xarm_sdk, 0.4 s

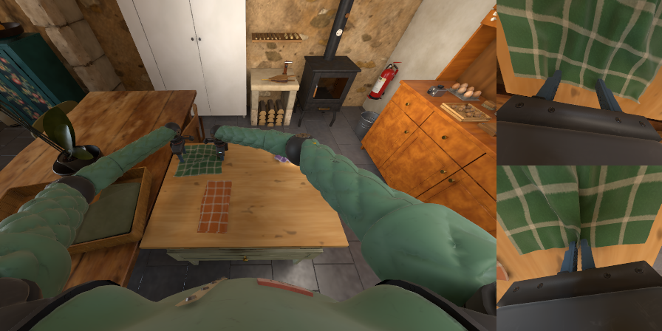R 878 169 794, 0 0 -100, 99 10 0, 9. L 883 418 805, 0 0 -100, -100 -3 0, 64. Base. Head 0 50. Camera 145 6 1609, 64 0 -77, 0 -100 0
right.set_servo_cartesian([878.5, 168.9, 793.7, -179.9, -0.1, 95.9])
right.set_gripper_position(68)
left.set_servo_cartesian([882.5, 417.8, 804.8, 179.8, 0.2, -88.2])
left.set_gripper_position(498)
base.move(0.0, 0.0, 0.0)
head.move(-0.1, 49.9)

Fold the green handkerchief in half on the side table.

right.set_servo_cartesian([878.4, 169.1, 793.1, -179.9, 0.0, 95.8])
right.set_gripper_position(55)
left.set_servo_cartesian([882.8, 418.5, 798.2, 179.9, 0.2, -88.2])
